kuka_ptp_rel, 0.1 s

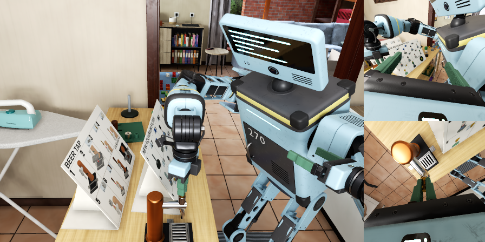R joints 130 -8 -100 58 -69 89 116, 520 90 214, 1 0 -100, -78 -63 0, 9. L joints 28 50 41 134 -33 79 -40, 257 268 376, 3 -100 -7, -98 -1 -21, 110. Torso joints 446. Base. Camera 843 631 783, -44 -76 -48, -88 48 4

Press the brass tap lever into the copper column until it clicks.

R: PTP_REL {A1 0.00, A2 -0.04, A3 0.00, A4 -0.12, A5 -0.01, A6 0.03, A7 -0.07}
R: GRIP(0.0)
